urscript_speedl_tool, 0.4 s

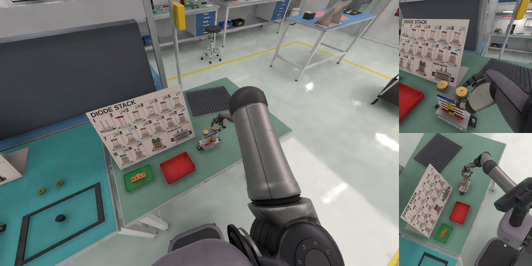R 77 547 456, -63 69 -36, -49 1 87, 15, tips 11 22 103, 13 62 104, 6 38 53, -9 36 47. Base. Head -18 52. Camera 672, 0 79 61, 100 0 0

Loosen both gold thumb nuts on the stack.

speedl(in_tool([0.000, 0.006, -0.022, -0.01, -0.41, -0.01]), a=5)
rq_move(187)
set_thumb([0.003, 0.002, 0.004])
set_index([0.000, -0.009, 0.002])
set_middle([-0.002, -0.001, 0.016])
set_ring([0.000, -0.002, 0.012])
set_base([0.000, 0.000, 0.000])
set_head([0.00, 0.00])
